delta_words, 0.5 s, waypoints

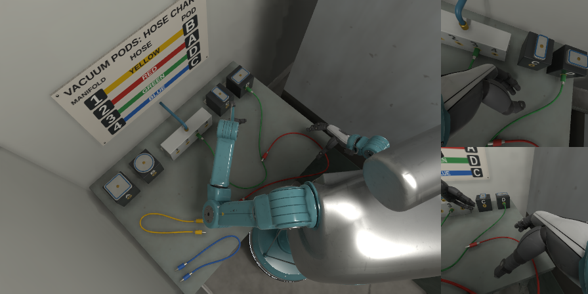R 373 1050 414, -62 77 -12, -18 1 98, 96, tips 15 -12 123, 21 106 124, 4 106 125. L 84 1070 513, 68 58 45, 71 -69 -17, 26, tips 15 -26 124, 24 -67 125, 6 -67 125. Base. Camera 1181, 0 94 35, 100 -1 0

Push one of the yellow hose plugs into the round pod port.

R down 1 tipaway 0 L left 71 up 10 near 123 tipaway 1 cw 37 tipleft 2 open 1t500500500m500500500 B500500500
